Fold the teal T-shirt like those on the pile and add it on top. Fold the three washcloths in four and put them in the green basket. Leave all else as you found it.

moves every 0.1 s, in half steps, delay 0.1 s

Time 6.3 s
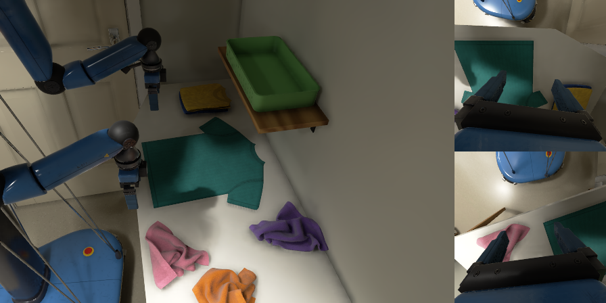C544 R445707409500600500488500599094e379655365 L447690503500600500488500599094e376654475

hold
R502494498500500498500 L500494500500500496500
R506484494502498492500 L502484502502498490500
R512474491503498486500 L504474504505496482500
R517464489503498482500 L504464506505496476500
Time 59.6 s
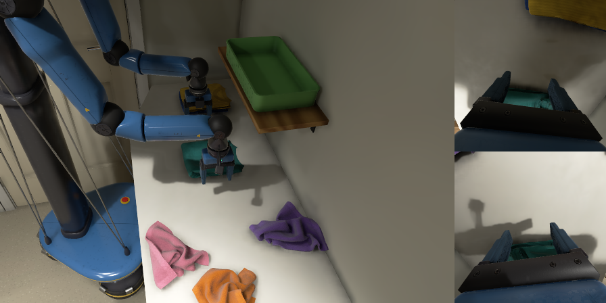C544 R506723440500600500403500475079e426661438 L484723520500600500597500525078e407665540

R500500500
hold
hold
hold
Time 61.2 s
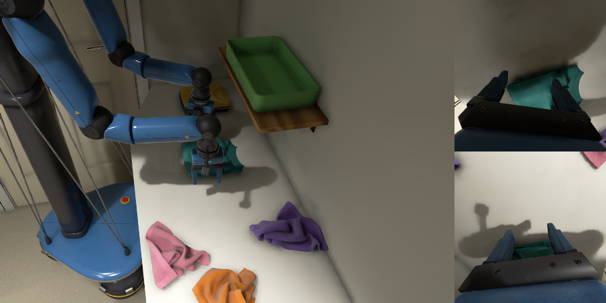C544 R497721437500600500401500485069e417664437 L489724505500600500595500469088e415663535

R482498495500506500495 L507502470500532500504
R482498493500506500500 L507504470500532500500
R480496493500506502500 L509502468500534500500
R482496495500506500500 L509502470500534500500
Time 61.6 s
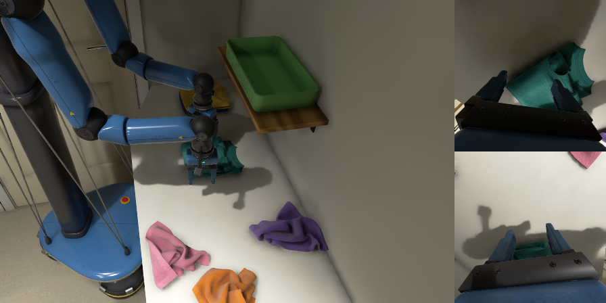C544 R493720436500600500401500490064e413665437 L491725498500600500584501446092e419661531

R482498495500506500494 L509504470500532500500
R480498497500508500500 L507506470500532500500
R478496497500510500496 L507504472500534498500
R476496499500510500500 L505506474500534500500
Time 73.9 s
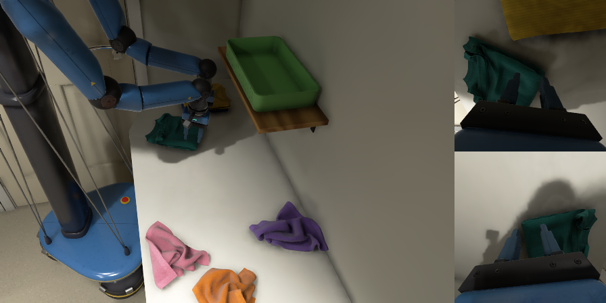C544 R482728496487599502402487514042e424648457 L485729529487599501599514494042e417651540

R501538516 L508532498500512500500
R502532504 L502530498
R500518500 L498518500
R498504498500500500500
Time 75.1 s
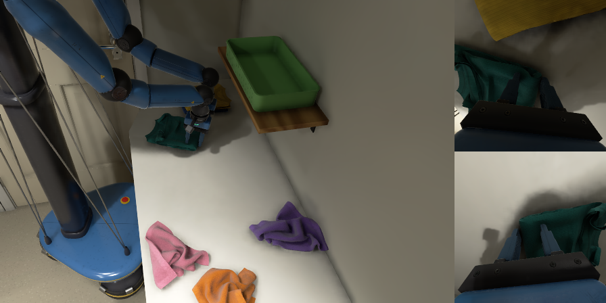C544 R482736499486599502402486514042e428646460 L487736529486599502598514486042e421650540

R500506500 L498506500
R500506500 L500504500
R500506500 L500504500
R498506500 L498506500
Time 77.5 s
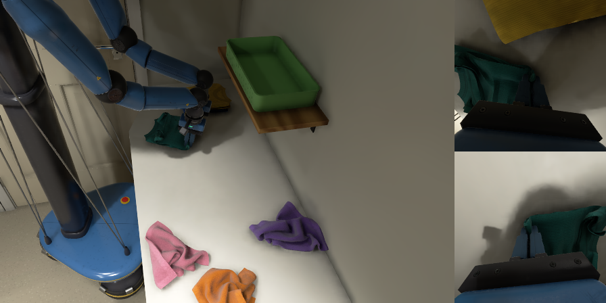C544 R477739500486599503402486514008e424647459 L482739529486599502598514486010e416652541

L498506500
hold
L498504502
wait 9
R494492500498500498500 L494492502500500498500
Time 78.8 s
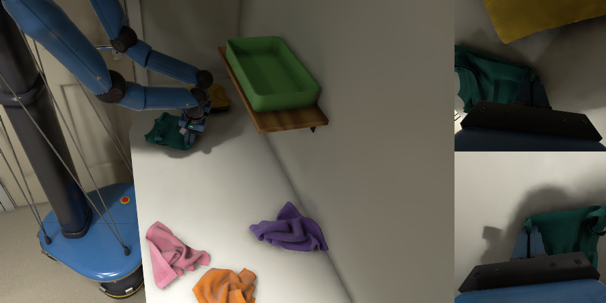C544 R477739500486599503402486514008e425647459 L481739529486599502598514486010e416652541

R490478500498500496500 L490478502500500496500
R486462499498500492500 L488462501500500492500
R484450501498500490500 L486450503500500490500
R484444501498498490500 L482444503498498490500
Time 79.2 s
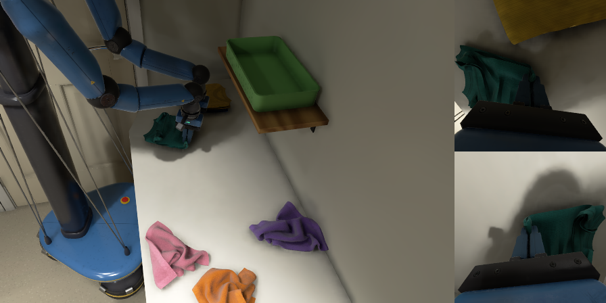C544 R475731500492600501401492514008e416651455 L479731530492600502599508486010e407654542

R486444501498500490500 L484442501498498490500
R488444501496500490500 L488444501499500488500
R490442502497500488500 L492444502499500488500
R492442502499500488500 L494444502499500488500
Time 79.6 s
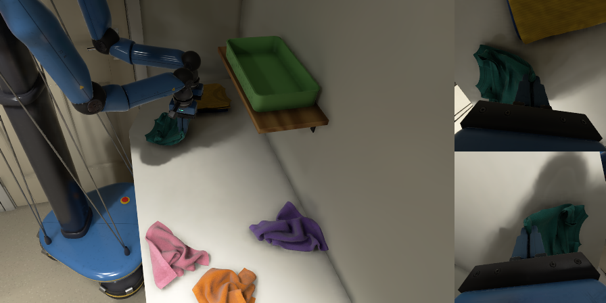C544 R472718500501600500401501514008e409653451 L476719530501600500599499486010e397656544

R494444502499500488500 L494442502499500488500
R494444500497500488500 L494442500499500486500
R496442500497500488500 L494442500499500486500
R500440500499500488500 L500442500499500488500
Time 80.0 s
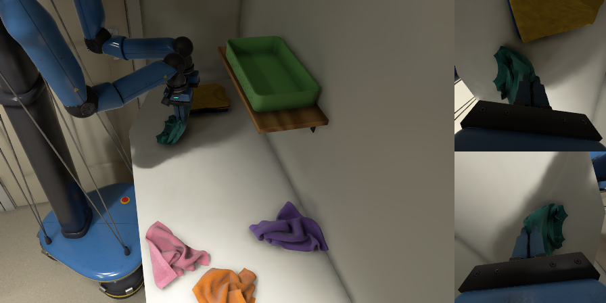C544 R471705500510599498402510514008e405654449 L475706530511599499598489486010e390656545

R504442500499500488500 L506442500498500490500
R512444499499500488500 L510442498498500490500
R516442499498500490500 L514442497498500490500
R516442499498500490500 L518444497498500490500
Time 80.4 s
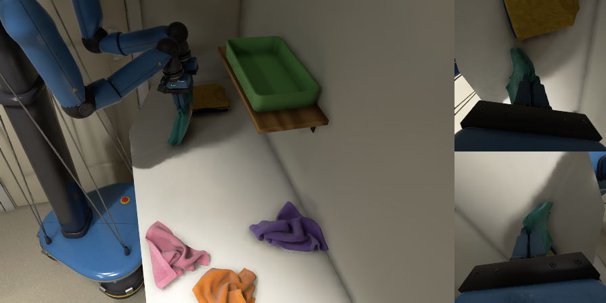C544 R473692500519598498403519514008e404654449 L477692530519598498597481486009e390656545

R516446497496500490500 L518446497498500490500
R514456499498500492500 L514456499498500492500
R510468500498500494500 L510468498500500494500
R506482498 L504482498
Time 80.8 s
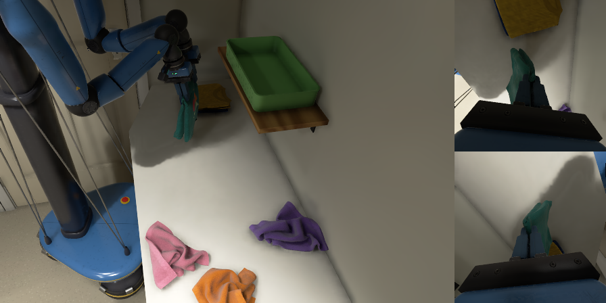C544 R476683500525597496404525514008e406654451 L480683529525597497596475486009e393656544

hold
hold
hold
hold
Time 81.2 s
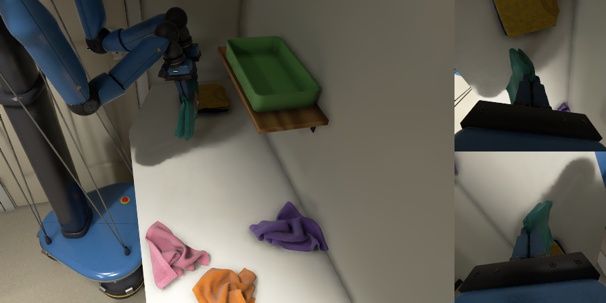C544 R476682500525597496404526514008e407654451 L480682529525597498596475486009e393656544

hold
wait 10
B500500502
B500501512
B500503527
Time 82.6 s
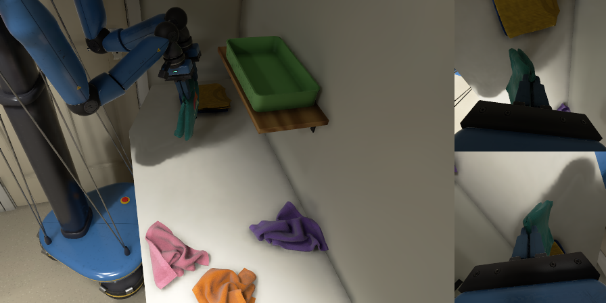C544 R476682500525597496404525513008e407654452 L480682530525597498596475487009e392656545

L500500502498500498500 B500505543
B499506554
B499506563
B499507567
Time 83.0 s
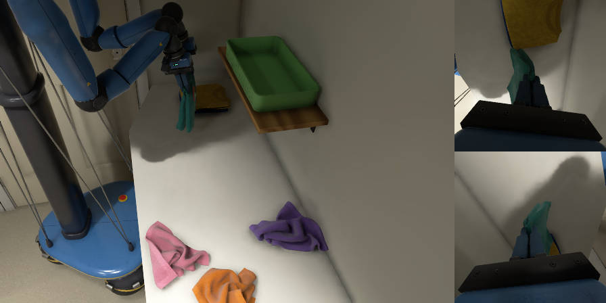C544 R473682517525597500403525499008e412654461 L473682547526597501597474500009e382656550

B499507568
B499506564
B499505556
B500505545
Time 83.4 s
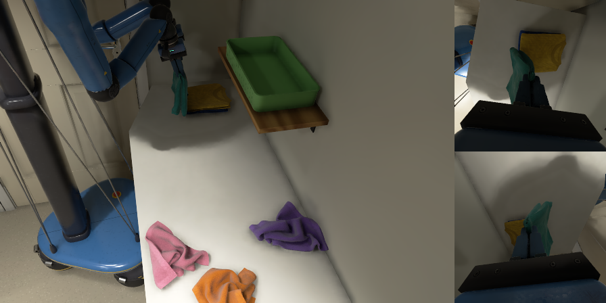C544 R465682541525597505405526480008e417654472 L459682570525597506594474520009e370656554

B500503532
B500501516
hold
hold
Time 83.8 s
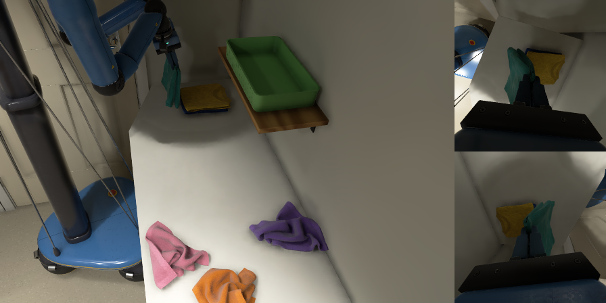C544 R460682550525597507407526472008e418654476 L452682578525597508592474528009e366656555

B500500500
hold
hold
hold
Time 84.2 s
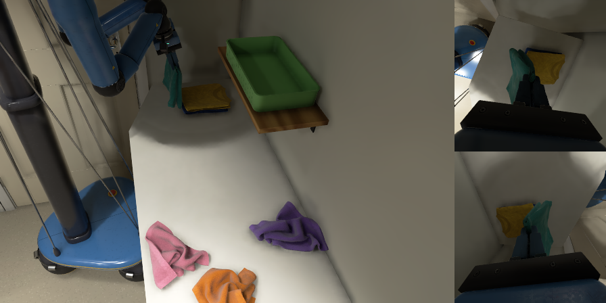C544 R461682549525597507407526472008e418654476 L452682578525597508593474528009e366656555

hold
hold
hold
hold
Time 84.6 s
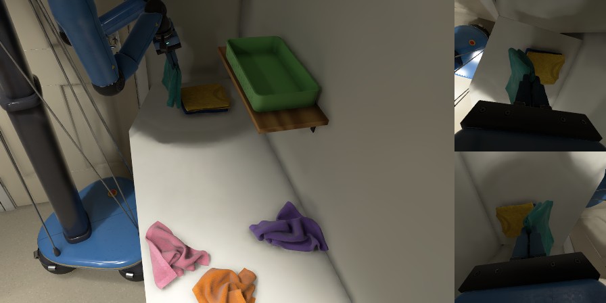C544 R461682549525597507407526472008e418654476 L452682578525597508593474528009e366656555

hold
hold
hold
hold
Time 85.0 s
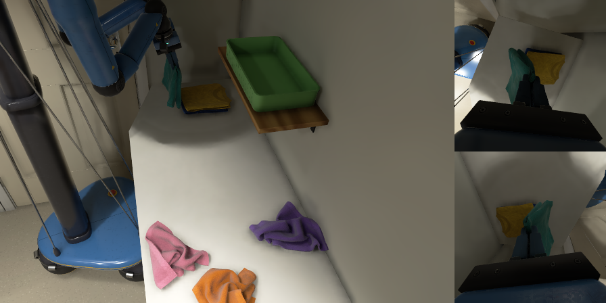C544 R461682549525597507407526472008e418654476 L452682578525597508593474528009e366656555

hold
hold
hold
hold
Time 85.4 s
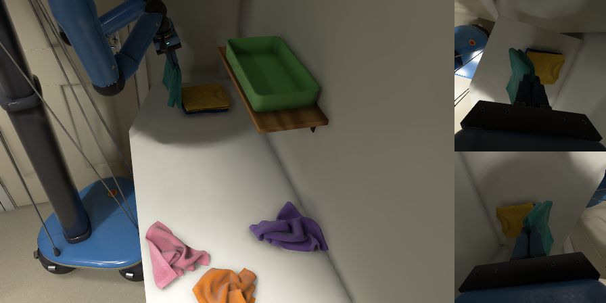C544 R461682549525597507407526472008e418654476 L452682578525597508593474528009e366656555

R514496507500500498500 L514496507500500498500
R529492513500500494500 L529490513500498494500
R547488518502498490500 L547486518500498492500
R563486523503498488500 L559486523500498490500
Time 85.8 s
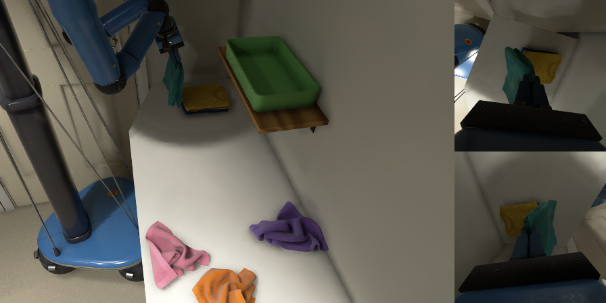C544 R467680552529595508409530472008e420653479 L458680580528596508591471528009e371656556

R569488525501500488500 L567488527501498488500
R567490525500500490500 L567490525499500488500
R567494523499500488500 L567494523499500488500
R567498523499500488500 L567498523499500488500
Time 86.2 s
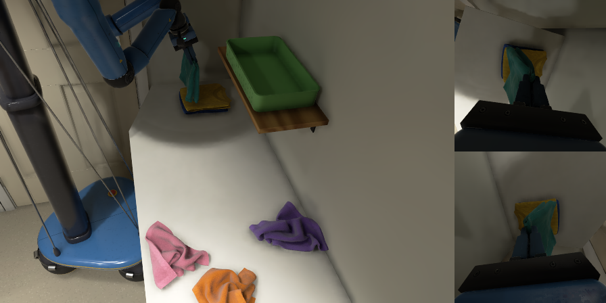C544 R482679557536593507411537472008e425650486 L473679586536593508589463528009e381654560

R565500521499500488500 L567498523499500488500
R567500521499500488500 L567498523499500488500
R567500523499500488500 L567500521499500488500
R567500523500500490500 L567500521499500488500
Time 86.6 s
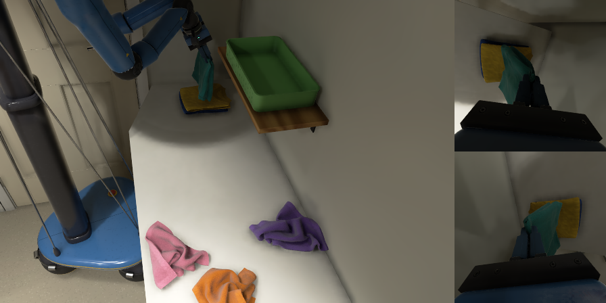C544 R497679562544590506415544472008e431646493 L488679591544590506585456528009e391651563

R567500521500500492500 L567500521500500490500
R567500521500500492500 L567500521500500492500
R567500521502500492500 L565502521500500494500
R565502519502498494500 L565502521502500494500
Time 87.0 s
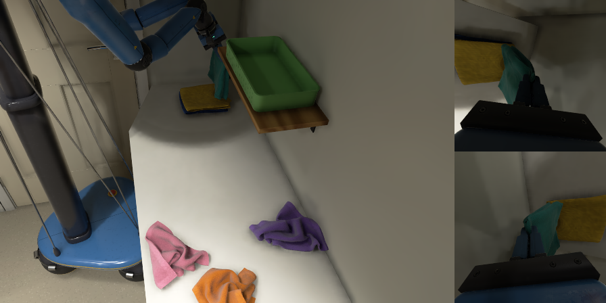C544 R512679567549587506417549472008e439641499 L503679596549587506583452528009e401646567

R565508519502498496500 L565506519502498494500
R561514519502500496500 L561512517502498494500
R543520512 L543520512
R526522505500500498500 L526522507
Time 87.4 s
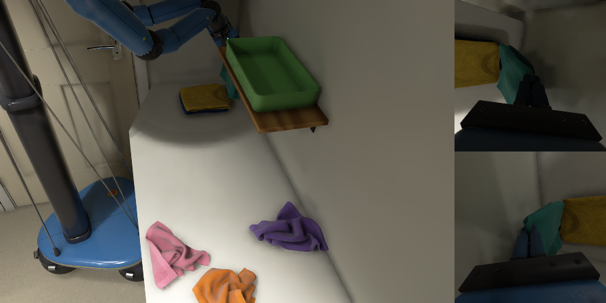C544 R525683571551586507418551472008e446635504 L516683600551586508581449528009e411640570

R510512502 L510512502
hold
hold
L498498498
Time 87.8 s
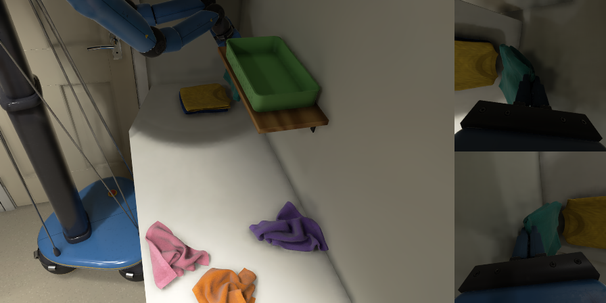C544 R527684571551586507419551472008e447634504 L518684600551585508581449528009e412639570

hold
hold
hold
hold
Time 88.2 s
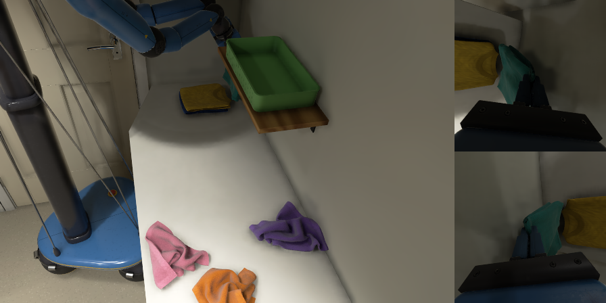C544 R527684572551586507419551472008e447634504 L518684600551585508581449528009e412639570

hold
hold
hold
hold
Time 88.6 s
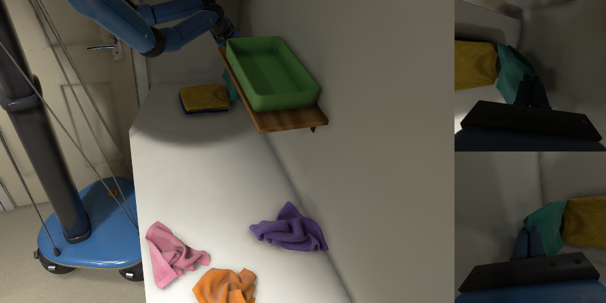C544 R526684571551586507419551472008e447634504 L518684600551585508581449528009e412639570

L500500500
hold
hold
hold
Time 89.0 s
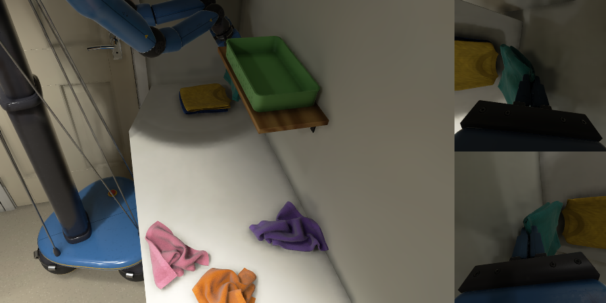C544 R527684572551586507419551472008e447634504 L518684600551585508581449528009e412639570

hold
hold
hold
hold
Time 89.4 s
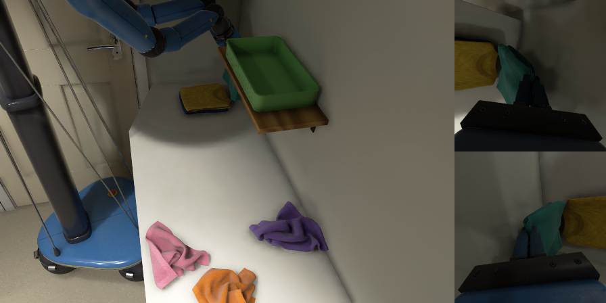C544 R527684572551586507419551472008e447634504 L518684600551585508581449528009e412639570

hold
hold
hold
hold
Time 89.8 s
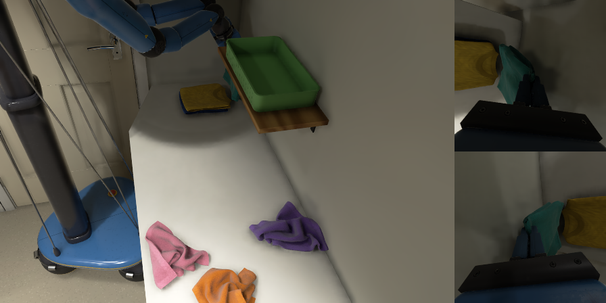C544 R527684572551586507419551472008e447634504 L518684600551585508581449528009e412639570

hold
hold
hold
hold
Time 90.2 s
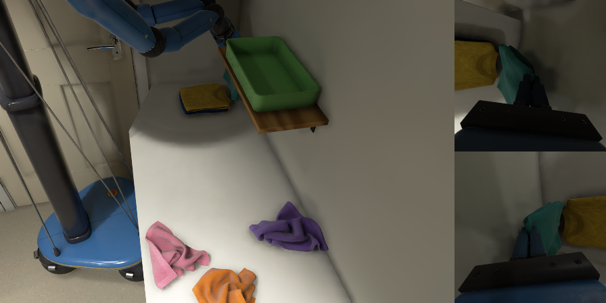C544 R527684572551586507419551472008e447634504 L518684600551585508581449528009e412639570

hold
R502510500 L500508500
R502520498502500498500 L500520500
R494528496 L494528498502500500500
R482530493504498500500 L484530493
